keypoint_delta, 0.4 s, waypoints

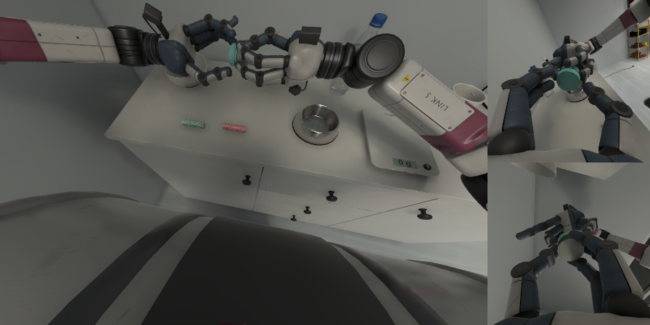R 4 195 353, -97 6 25, -22 29 -93, 29, tips 0 -21 143, 23 9 146, 0 26 146, -23 2 145. L -36 204 364, 98 -4 -21, -18 46 -87, 45, tips 0 32 145, 23 -30 147, 0 -31 146, -23 -98 133. Camera 405, 0 89 46, 100 0 0

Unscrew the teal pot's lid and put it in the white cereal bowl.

R500503499498531484502469518t500533483i500472484m500470487r500501500 L502500508505527517491463468t500500500i500500500m500499501r500495495
